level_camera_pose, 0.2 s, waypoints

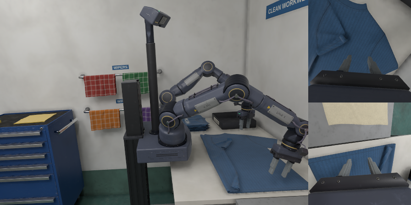R 511 537 814, -33 94 0, -94 -33 2, 50. L 578 507 1312, -4 100 8, 92 1 38, 50. Base. Camera 1420, -1 22 98, 100 7 0
R628634453467594500406467502050 L644627578496600508592501538050 B500500500

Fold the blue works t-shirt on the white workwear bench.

R632635453471596500404471502050 L648627578502600505587496549050
